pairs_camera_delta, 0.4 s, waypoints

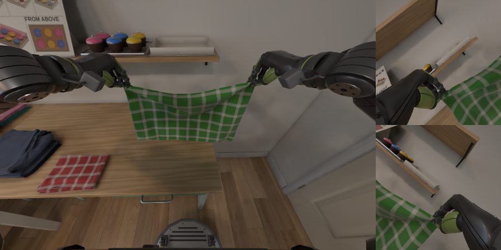R 209 -140 403, -15 22 97, -24 -95 18, 0, tips 17 42 124, 22 50 126, 8 48 125, -12 47 122, -27 49 109. L -207 -130 396, 10 21 97, -17 97 -20, 0, tips 16 -47 122, 27 -54 126, 4 -52 125, -12 -47 122, -27 -49 109. Base. Head 0 46. Camera 1430, 0 -70 -72

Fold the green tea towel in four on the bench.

R: position x=+0 y=+0 z=+0 thumb thumb_x=+3 thumb_y=+33 thumb_z=-18 index index_x=-4 index_y=-21 index_z=-10 middle middle_x=-2 middle_y=-10 middle_z=-5 ring ring_x=+0 ring_y=+1 ring_z=+0 little little_x=+0 little_y=+0 little_z=+0 | L: position x=+0 y=+0 z=+0 thumb thumb_x=+3 thumb_y=-25 thumb_z=-14 index index_x=-7 index_y=+18 index_z=-8 middle middle_x=+1 middle_y=+7 middle_z=-4 ring ring_x=+0 ring_y=+0 ring_z=+0 little little_x=+0 little_y=+0 little_z=+0 | base forward=+0 left=+0 turn_left=+0.0
